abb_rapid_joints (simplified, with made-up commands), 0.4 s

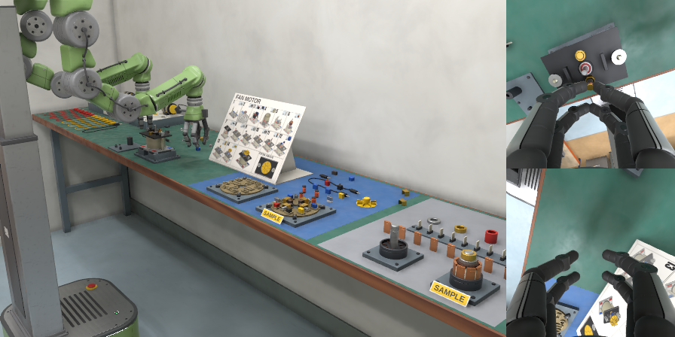R joints -2 -1 43 68 125 142 100, 518 -178 108, 0 0 -100, 89 45 0, 33, tips 19 -25 146, 18 25 146, -18 25 147, -18 -25 147. L joints -17 -30 81 57 52 -138 139, 436 87 143, 1 0 -100, -36 -93 0, 4, tips 19 9 147, 18 -11 146, -18 -7 146, -18 4 146. Torso joints 752. Base. Camera -548 -1906 641, 58 75 -30, 79 -62 -2
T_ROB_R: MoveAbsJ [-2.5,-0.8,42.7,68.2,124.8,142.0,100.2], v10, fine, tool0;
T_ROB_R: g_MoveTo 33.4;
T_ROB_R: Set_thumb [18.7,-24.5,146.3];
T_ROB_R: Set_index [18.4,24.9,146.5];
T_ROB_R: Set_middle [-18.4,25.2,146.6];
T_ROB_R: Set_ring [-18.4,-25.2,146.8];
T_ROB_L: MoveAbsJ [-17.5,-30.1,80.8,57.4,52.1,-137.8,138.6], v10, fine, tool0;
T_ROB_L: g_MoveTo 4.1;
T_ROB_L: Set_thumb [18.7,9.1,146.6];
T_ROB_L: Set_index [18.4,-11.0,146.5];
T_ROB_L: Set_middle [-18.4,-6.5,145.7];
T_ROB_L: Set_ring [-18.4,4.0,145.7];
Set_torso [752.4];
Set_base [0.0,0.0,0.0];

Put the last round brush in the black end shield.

T_ROB_R: g_MoveTo 33.5;
T_ROB_R: Set_thumb [18.7,-24.6,146.2];
T_ROB_R: Set_index [18.4,25.0,146.4];
T_ROB_R: Set_middle [-18.4,25.5,146.5];
T_ROB_R: Set_ring [-18.4,-25.5,146.7];
T_ROB_L: MoveAbsJ [-17.4,-29.9,80.3,57.5,51.7,-137.3,138.1], v10, fine, tool0;
T_ROB_L: g_MoveTo 0.0;
T_ROB_L: Set_thumb [18.7,-5.1,140.0];
T_ROB_L: Set_index [18.4,9.8,136.7];
T_ROB_L: Set_middle [-18.4,11.7,136.4];
T_ROB_L: Set_ring [-18.4,-13.4,135.7];
